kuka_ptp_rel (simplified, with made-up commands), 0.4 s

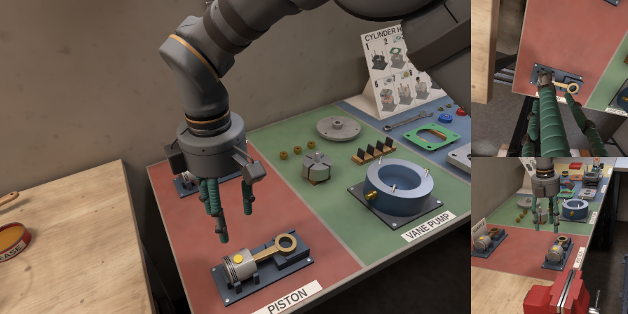R joints 74 -103 38 87 -17 65 -49, 465 48 168, 0 0 -100, 87 -50 -1, 70. Torso joints 824. Camera 115 137 578, 75 -26 -61, -40 -91 -11

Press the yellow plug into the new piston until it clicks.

END
